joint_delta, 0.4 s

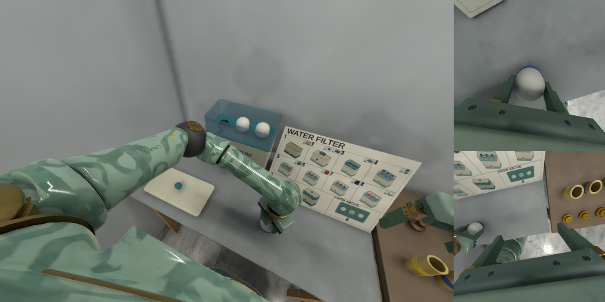R joints 94 72 -88 124 -126 110 -163, 385 -318 270, 0 0 -100, 0 -100 0, 110. L joints 77 4 -110 91 93 -83 81, 360 -36 57, 0 -1 -100, -60 -80 1, 55. Torso joints 345. Base. Head 24 48. Camera 136 32 640, 61 27 -74, 41 -91 0

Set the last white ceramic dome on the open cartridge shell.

L636577542599644446679490 B500500500
